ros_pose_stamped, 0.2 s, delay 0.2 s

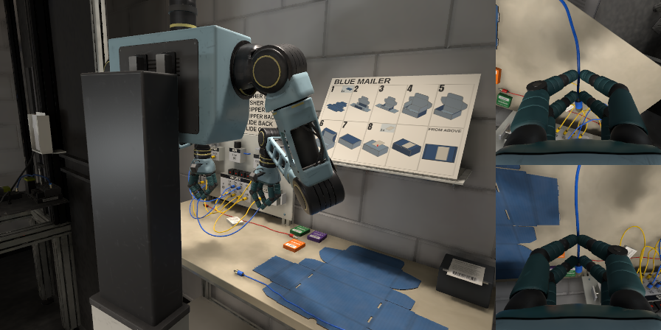R 346 -68 187, 6 11 -99, 8 99 12, 0, tips 19 -8 130, 19 6 130, -19 8 131, -19 -8 131. L 293 148 190, 0 0 -100, -32 95 0, 1, tips 19 9 130, 19 -8 129, -19 -8 130, -19 8 130. Base. Camera -508 -526 520, 83 51 -21, 53 -85 2
right_pose: {position: {x: 0.3461, y: -0.0681, z: 0.1870}, orientation: {x: 0.039, y: 0.997, z: 0.058, w: 0.029}}
right_gripper: {position: 0.0000}
right_thumb: {thumb_x: 0.0187, thumb_y: -0.0076, thumb_z: 0.1304}
right_index: {index_x: 0.0186, index_y: 0.0057, index_z: 0.1296}
right_middle: {middle_x: -0.0186, middle_y: 0.0080, middle_z: 0.1307}
right_ring: {ring_x: -0.0186, ring_y: -0.0081, ring_z: 0.1307}
left_pose: {position: {x: 0.2931, y: 0.1482, z: 0.1901}, orientation: {x: -0.164, y: 0.986, z: 0.000, w: 0.001}}
left_gripper: {position: 0.0009}
left_thumb: {thumb_x: 0.0185, thumb_y: 0.0092, thumb_z: 0.1300}
left_index: {index_x: 0.0186, index_y: -0.0078, index_z: 0.1292}
left_middle: {middle_x: -0.0186, middle_y: -0.0078, middle_z: 0.1299}
left_ring: {ring_x: -0.0186, ring_y: 0.0080, ring_z: 0.1295}
base: {forward: 0.0000, left: 0.0000, turn_left: 0.000}

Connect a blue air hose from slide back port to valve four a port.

right_pose: {position: {x: 0.3465, y: -0.0676, z: 0.1870}, orientation: {x: 0.039, y: 0.997, z: 0.058, w: 0.029}}
right_thumb: {thumb_x: 0.0188, thumb_y: -0.0028, thumb_z: 0.1280}
right_index: {index_x: 0.0186, index_y: -0.0015, index_z: 0.1264}
right_middle: {middle_x: -0.0186, middle_y: -0.0029, middle_z: 0.1258}
right_ring: {ring_x: -0.0186, ring_y: 0.0010, ring_z: 0.1263}
left_pose: {position: {x: 0.2934, y: 0.1488, z: 0.1900}, orientation: {x: -0.164, y: 0.986, z: 0.000, w: 0.001}}
left_gripper: {position: 0.0000}
left_thumb: {thumb_x: 0.0185, thumb_y: 0.0040, thumb_z: 0.1279}
left_index: {index_x: 0.0186, index_y: -0.0004, index_z: 0.1260}
left_middle: {middle_x: -0.0186, middle_y: -0.0002, middle_z: 0.1265}
left_ring: {ring_x: -0.0186, ring_y: 0.0005, ring_z: 0.1262}
base: {forward: 0.0026, left: 0.0171, turn_left: 0.000}
